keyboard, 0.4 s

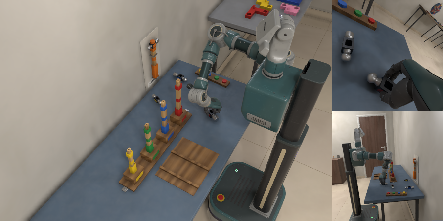R 190 1281 1126, -1 100 0, 87 0 49, 25, tips 15 28 124, 23 68 125, 6 68 125, -10 40 59, -21 40 54. Base. Camera 1304, -3 74 67, 100 4 0

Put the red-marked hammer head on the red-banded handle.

> a6 r62 w10 k1 q10 j1 x15 ring 0 1 -3 little 0 1 -1
